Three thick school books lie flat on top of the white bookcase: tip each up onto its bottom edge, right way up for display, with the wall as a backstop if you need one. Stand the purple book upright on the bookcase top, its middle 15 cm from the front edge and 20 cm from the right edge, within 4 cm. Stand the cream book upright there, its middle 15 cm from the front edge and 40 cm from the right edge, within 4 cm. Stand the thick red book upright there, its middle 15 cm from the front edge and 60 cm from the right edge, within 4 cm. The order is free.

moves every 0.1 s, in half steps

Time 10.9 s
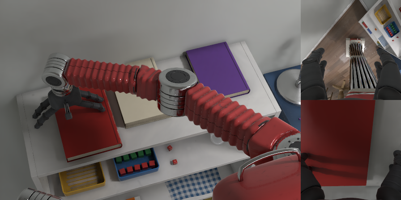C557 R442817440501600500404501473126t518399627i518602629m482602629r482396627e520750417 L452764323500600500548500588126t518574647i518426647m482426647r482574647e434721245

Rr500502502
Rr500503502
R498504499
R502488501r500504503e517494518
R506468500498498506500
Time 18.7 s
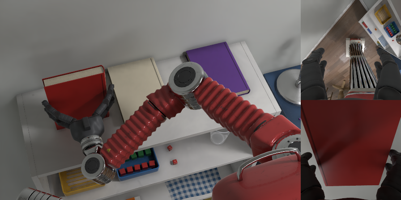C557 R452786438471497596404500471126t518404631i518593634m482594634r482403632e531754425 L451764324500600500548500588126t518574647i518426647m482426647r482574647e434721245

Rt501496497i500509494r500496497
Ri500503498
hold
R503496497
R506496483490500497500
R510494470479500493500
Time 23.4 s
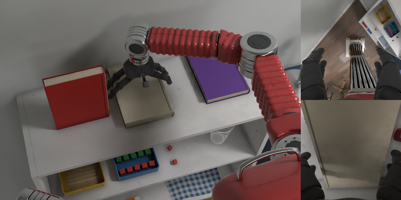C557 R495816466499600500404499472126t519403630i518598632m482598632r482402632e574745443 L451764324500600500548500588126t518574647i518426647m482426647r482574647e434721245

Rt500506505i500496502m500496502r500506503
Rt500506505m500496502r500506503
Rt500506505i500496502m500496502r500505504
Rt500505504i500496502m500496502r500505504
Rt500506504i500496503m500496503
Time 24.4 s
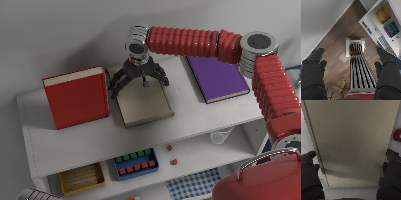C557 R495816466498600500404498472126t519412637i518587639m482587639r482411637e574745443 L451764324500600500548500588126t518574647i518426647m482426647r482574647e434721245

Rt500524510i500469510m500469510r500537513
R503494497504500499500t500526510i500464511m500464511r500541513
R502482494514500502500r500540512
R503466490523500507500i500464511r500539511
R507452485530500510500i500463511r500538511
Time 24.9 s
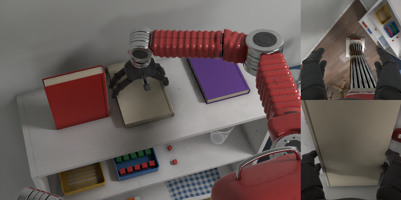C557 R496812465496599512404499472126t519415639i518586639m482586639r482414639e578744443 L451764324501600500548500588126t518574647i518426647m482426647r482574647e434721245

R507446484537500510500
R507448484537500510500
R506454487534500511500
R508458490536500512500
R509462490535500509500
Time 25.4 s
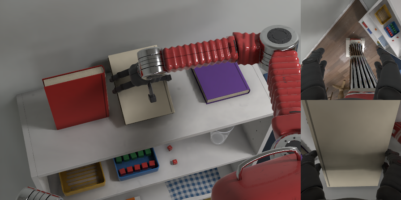C557 R497802463487590541404499472126t519415639i518586639m482586639r482414639e586740444 L451764324501600500548500588126t518574647i518426647m482426647r482574647e433721245

R509462490535500509500
R509466492535500509500
R509470492535500509500
R509472490534500511500
R509472490536500512500
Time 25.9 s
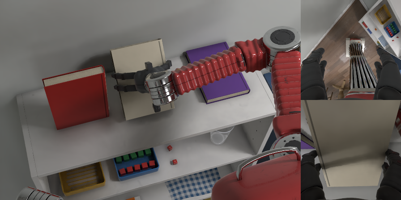C557 R499794462478567571404499472126t519415639i518586639m482586639r482414639e589741443 L451764324501600500548500588126t518574647i518426647m482426647r482574647e434721245

R509476490537500510500
R509480490535500509500e494510498
R510484489535500509500e492508499
R509486486537500510500e490516499
R510488482537500510500
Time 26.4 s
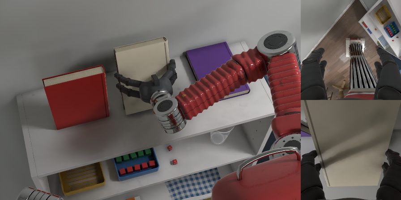C557 R501790461474541587404500471126t519415639i518586639m482586639r482414639e588745443 L451764324501600500548500588126t518574647i518426647m482426647r482574647e434721245

R511490480537500510500
R512494475537500510500
R513498473536500512500
R511500472534500511500
R509502473529500507500
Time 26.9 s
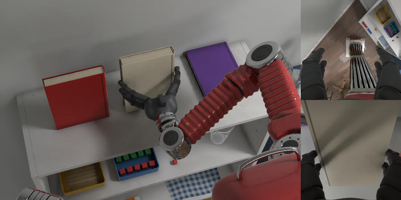C557 R503789455471508595404500471126t519415639i518586638m482586639r482414639e583753441 L451764324501600500548500588126t518574647i518426647m482426647r482574647e434721245

R507506479522500505500
R504510489
R503508497
R502508501
hold
hold
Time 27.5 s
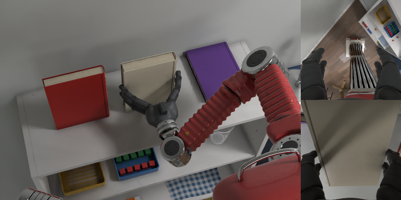C557 R504790452471498596404500471126t518415639i518586638m482586639r482414639e581757440 L452764323500600500548500588126t518574647i518426647m482426647r482574647e434721245

Ri500464511m500466510r500539511
Rt500512505i500482508m500483507r500519508
Rt500499500i500500501m500500501r500500501
Ri500501500m500501500r500499500
R503508499t500499500r500500499
R502504501500500500500t500500499i500499499m500499499r500500499
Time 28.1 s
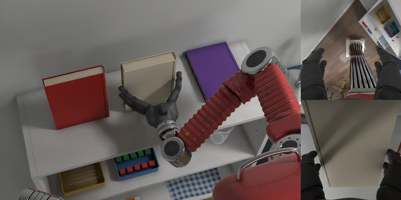C557 R504792452471498596404500471126t518412638i518589637m482589638r482412638e581757440 L451764324500600500548500588126t518574647i518426647m482426647r482574647e434721245

Rt500499499i500500499m500500499
Rt500495495i500504496m500504496r500495496
Rt500491492i500510494m500510494r500490494
hold
R501498498i500505497m500505497
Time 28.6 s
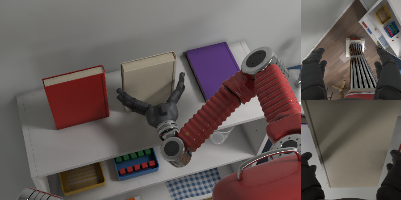C557 R504792452471498596404500471126t518405631i518597632m482597632r482404632e581757439 L452764324500600500548500588126t518574647i518426647m482426647r482574647e434721245

hold
hold
R506496489494500498500
R509496473485500495500
R514496463477500494500
R521500463469500492500
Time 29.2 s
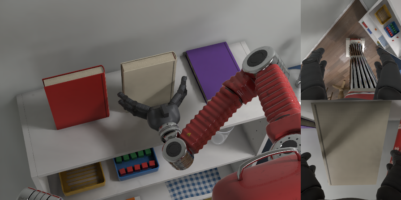C557 R505792449471506596404500471126t518403630i518597632m482597632r482402631e582757440 L451764324500600500548500588126t518574647i518426647m482426647r482574647e434721245

R528506473466500489500
R535514488466500489500
R540520498467500491500
R545522504465500491500
R546522507465500491500
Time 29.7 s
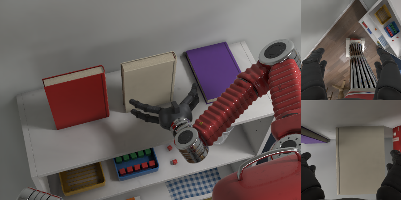C557 R514797444473538589404500471126t518403630i518597632m482597632r482402631e593750441 L451764324501600500548500588126t518574647i518426647m482426647r482574647e434721245

R548524507465500491500
R552522508465500491500
R556518510466500489500
R561514513464500488500
R567510515464500488500
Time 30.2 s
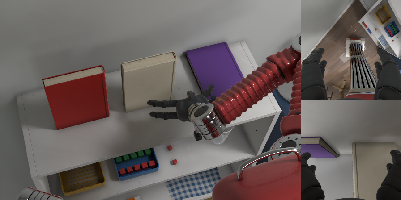C557 R528804446478567571404500471126t518403630i518597632m482597632r482402631e611735439 L451764324501600500548500588126t518574647i518426647m482426647r482574647e434721245

R573502515465500491500
R581494516465500491500
R587488524463500490500
R584484534465500491500e573440444
R573484547466502489500e550460457
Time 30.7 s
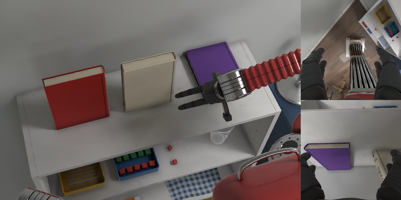C557 R549805451486588546404499471126t518403630i518597632m482597632r482402631e633716427 L452764323501600500548500588126t518574647i518426647m482426647r482574647e434721245

R554486560466502489500e524480478
R537490573465500491500
R525492584463500490500
R515494585466500489500
R506496580470500490500
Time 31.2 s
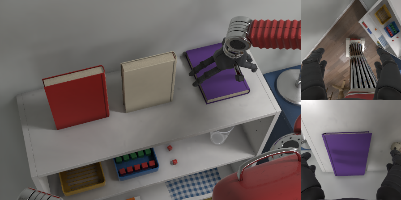C557 R561802469495599515404499473126t518403630i518597632m482597632r482402631e632716427 L452764323500600500548500588126t518574647i518426647m482426647r482574647e433721245

R500496565477500494500
R500498540487500496500
R500498519495500496500
hold
R502496501500500500500
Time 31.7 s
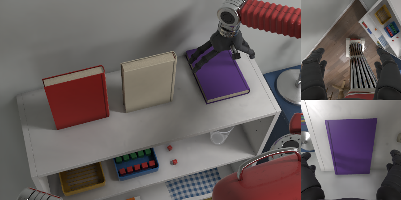C557 R561802481499600500404499472126t518403630i518597632m482597632r482402631e625722433 L451764324500600500548500588126t518574647i518426647m482426647r482574647e434721245

hold
hold
R498518508t500502503i500496502m500496502r500504502
R493540515t500501501i500497502m500497502r500503502
R493552515t500507505i500487508m500487508r500513508
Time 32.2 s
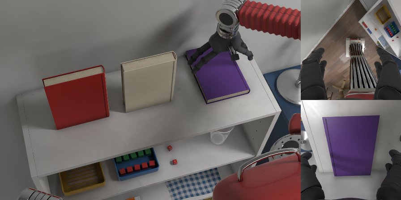C557 R561805482499600499404499472126t518404631i518595633m482595633r482404633e622724434 L452764323500600500548500588126t518574647i518426647m482426647r482574647e434721245

R497548510t500502502i500499501m500499501r500502501
R499540502t500504503i500494504m500494504r500506504
R502530501t500499500i500504497m500504497r500496497
R503518499
R501510498
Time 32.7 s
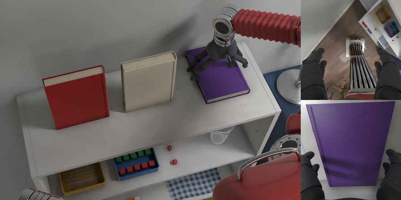C557 R560816484499600499404499472126t518408634i518590636m482590636r482409636e619727436 L452764323500600500548500588126t518574647i518426647m482426647r482574647e434721245

R500502500
hold
hold
Rt500502502i500498501m500498501r500502501
Rt500506504i500495503m500495503r500505504
Rt500506505i500495504m500495504r500505504
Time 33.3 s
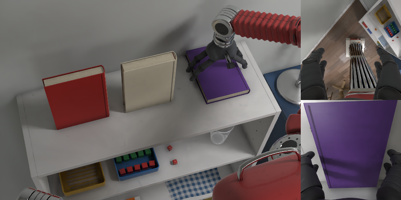C557 R560817484499600500404499472126t518409636i518591635m482591635r482408635e619727436 L452764324500600500548500588126t518574647i518426647m482426647r482574647e434721245

Rt500505504i500496504m500496504r500505504
Rt500504503i500496503m500496503r500506504
Rt500506503i500494504m500494504r500506504
Rt500505503i500493504m500493504r500506504
Rt500501500r500501500
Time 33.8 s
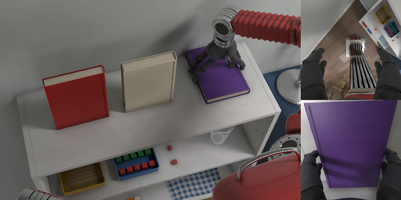C557 R560817484499600500404499472126t518417641i518584641m482584641r482416641e619727436 L452764324500600500548500588126t518574647i518426647m482426647r482574647e434721245

Rt500502501i500494503m500493503r500507503
Rt500512504i500480507m500480507r500522508
Rt500522508i500466510m500466510r500537511
Rt500524507i500462509m500462509r500541510
R503498499502500501500t500523507
R501488496510500503500
R502476492517500506500t500523507
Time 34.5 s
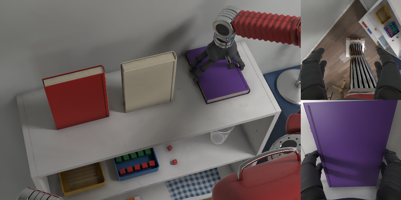C557 R560817484499600503404499472126t518419642i518581642m482581642r482419641e620726435 L451764324501600500548500588126t518574647i518426647m482426647r482574647e434721245

R504464489527500507500
R502456486535500509500
R499456485536500512500
R497458484536500512500e539472471
R494462485535498509500
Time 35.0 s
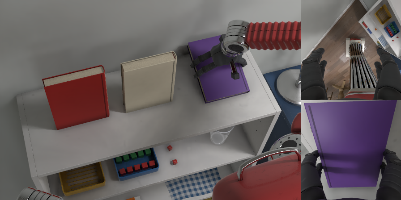C557 R560809482491595529404500472126t518419642i518581642m482581642r482419641e631716428 L452764324500600500548500588126t518574647i518426647m482426647r482574647e434721245

R494466487534498511500
R494470487534500511500
R492470487535500509500
R491472489535500509500
R491474489534500511500
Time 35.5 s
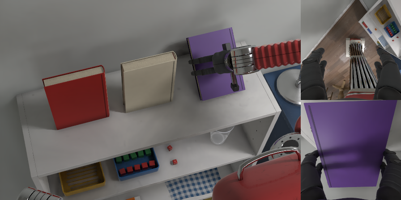C557 R557801480483580558404500472126t518419642i518581642m482581642r482419641e636713424 L452764324500600500548500588126t518574647i518426647m482426647r482574647e434721245

R491476489536500512500
R489478488537500510500
R490480486537500510500
R492484485537498510500
R493486483537498510500
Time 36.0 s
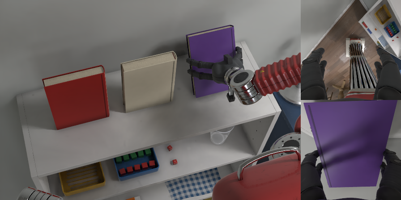C557 R554795477475551582404500471126t518419642i518581642m482581642r482419641e635717425 L452764324500600500548500588126t518574647i518426647m482426647r482574647e434721245

R495488484537500510500
R494492479536500512500
R497494478536500512500
R499496477535500509500
R502498473535500509500
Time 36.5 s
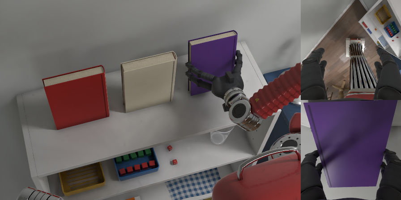C557 R553794473472522593404499471126t518419642i518581642m482581642r482419641e627725432 L452764324500600500548500588126t518574647i518426647m482426647r482574647e433721245

R504500476531500508500
R505504478527500507500
R504508487515500505500
R502510494
R501510498
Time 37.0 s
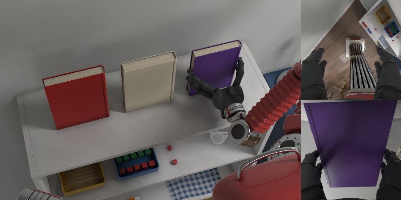C557 R553794468471499596404499471126t518419642i518581642m482581642r482419641e619733436 L451764324500600500548500588126t518574647i518426647m482426647r482574647e433721245

Rt500524507i500465509m500464509
hold
hold
Rt500512505i500483507m500482507r500519507
Rt501500500i500500501m500500501r500500501
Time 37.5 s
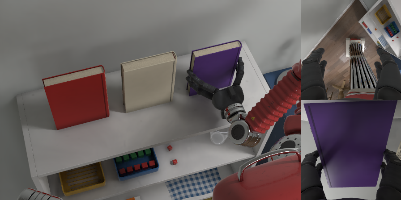C557 R553795468471499596404499471126t517419641i518581642m482581642r482419641e619733436 L452764323500600500548500588126t518574647i518426647m482426647r482574647e433721245

Rt500499500i500501500m500501500r500499500
Rt500499500
Rt500500499i500499499m500499499r500501499
Rt500500499i500500499m500500499r500500499
Rt500496496i500504496m500504496r500496496
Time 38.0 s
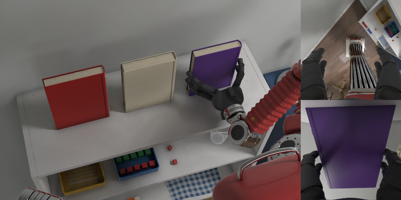C557 R553796468471500596404500471126t518416640i518584640m482584640r482415639e618734436 L452764324500600500548500588126t518574647i518426647m482426647r482574647e433721245

R503500499502500501500t501489492i500511493m500511493r500490493
Rt501489492i500512492m500512492r500488492
Rt501493496i500508496m500508496r500492496
Rt500498499r500497499
hold
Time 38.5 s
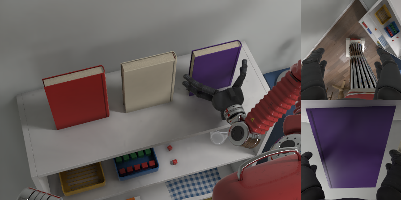C557 R554796468471499596404500471126t518405632i518596633m482596633r482405633e618734436 L452764324500600500548500588126t518574647i518426647m482426647r482574647e433721245

R503496490
R508496475
R514498458
R515500446
R515498448
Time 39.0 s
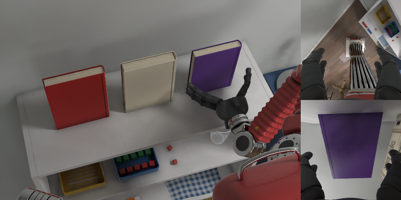C557 R556796458471499596404500471126t518405632i518595633m482595633r482405633e617736436 L452764324500600500548500588126t518574647i518426647m482426647r482574647e434721245

R514498458
R509498473
R504498487
hold
hold
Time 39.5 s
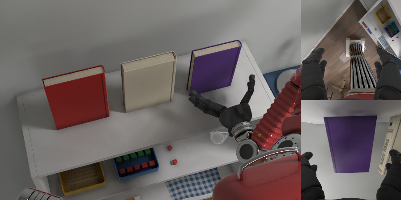C557 R558796453471499596404500471126t518405632i518595633m482595633r482405633e616738436 L452764324500600500548500588126t518574647i518426647m482426647r482574647e433721245

hold
hold
hold
hold
hold
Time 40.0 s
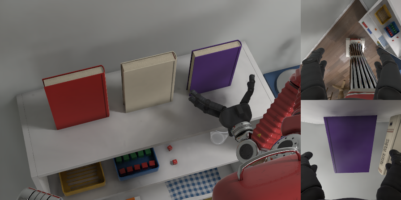C557 R558796453471499596404500471126t518405632i518595633m482595633r482405633e616738436 L452764324500600500548500588126t518574647i518426647m482426647r482574647e433721245

done
